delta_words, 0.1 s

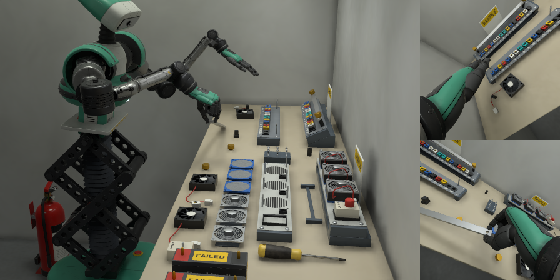R 2 503 1781, 11 98 15, 99 -9 -13, 4, tips 15 33 124, 16 60 125, 7 45 63, -10 43 56, -22 42 51. L 110 473 2388, 1 100 0, -97 1 24, 29, tips 55 -104 74, 27 -143 97, 4 -153 102, -17 -145 98, -40 -123 85. Base. Camera 1509, 0 31 95, 100 1 0

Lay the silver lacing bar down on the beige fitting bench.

R down 48 near 13 tipnear 4 close 4t503526489i505476489m500500500r500499500l500500500 L right 0 close 1t500500500i500500500m500500501r500500500l500500500 B500500500
